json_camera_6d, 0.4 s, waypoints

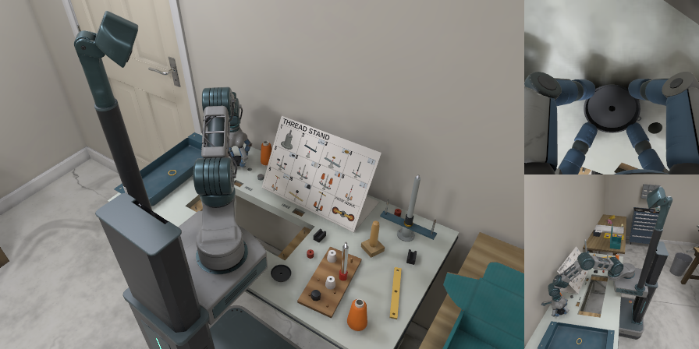R -109 -68 1923, 7 76 65, 58 50 -64, 60, tips 0 -39 157, 40 0 157, 0 40 157, -40 0 157. Base. Camera 1206, -7 -76 -65
{"arm": {"position": [-0.109, -0.068, 1.923], "rotation": [0.809, -0.422, 0.409, 0.584, 0.496, -0.643], "gripper": 0.060, "thumb": [0.000, -0.039, 0.157], "index": [0.040, 0.000, 0.157], "middle": [0.000, 0.040, 0.157], "ring": [-0.040, 0.000, 0.157]}, "base": [0.000, 0.000, 0.000]}

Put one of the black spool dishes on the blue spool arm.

{"arm": {"position": [-0.104, -0.110, 1.866], "rotation": [0.808, -0.437, 0.396, 0.586, 0.522, -0.620], "gripper": 0.046, "thumb": [0.000, -0.030, 0.154], "index": [0.025, 0.000, 0.152], "middle": [0.000, 0.025, 0.152], "ring": [-0.026, 0.000, 0.153]}, "base": [0.000, 0.000, 0.000]}
